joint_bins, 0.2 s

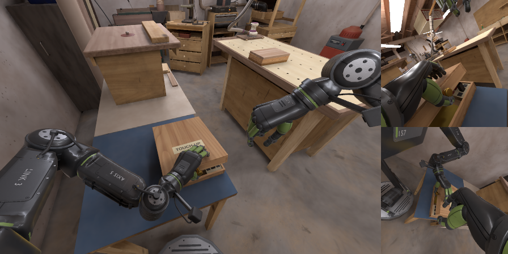R joints 89 69 -68 120 122 -79 -36, 342 -198 273, 0 0 -100, 0 100 0, 15, tips 15 26 124, 15 68 125, 7 44 74, -10 40 66, -21 39 59. L joints 76 27 -119 134 -22 -76 110, 370 -51 115, 45 -44 -78, -71 37 -61, 65, tips 15 -7 124, 21 -86 125, 4 -87 125, -13 -88 122, -27 -88 109. Torso joints 433. Base. Camera 104 -3 580, 70 -1 -71, -2 -100 0

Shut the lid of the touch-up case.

128 128 128 128 128 128 128 40 128 128 128 128 128 128 128 128 128 128 128 128 128 128 128 118 121 116 117 106 123 125 168 128 128 128 128 128 128 128 128 128 128 128 128 128 128 128 127 128 128 128
